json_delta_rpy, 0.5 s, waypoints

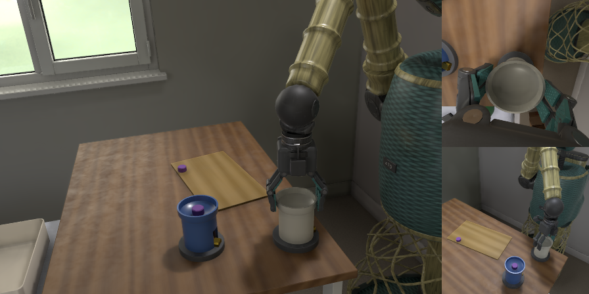R 554 175 943, 0 0 -100, -96 29 0, 91. Camera 859 928 1451, -17 -90 -41, -97 21 -7

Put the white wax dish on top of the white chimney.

{"arm": {"position": {"x": -0.3, "y": 0.1, "z": 0.1}, "grip": 1.00}}
